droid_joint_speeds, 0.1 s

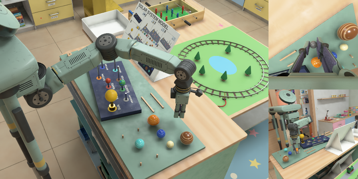R joints 6 108 97 70 72 90 -30, 689 -413 88, 1 0 -100, -71 -70 0, 21. Torso joints 579. Base. Camera -17 -914 1029, 48 55 -69, 75 -66 0

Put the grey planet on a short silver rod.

[-0.70, 0.18, -0.21, 0.92, -0.12, -0.09, -0.24, 1.00, 0.000, 0.000, 0.000, 0.00]
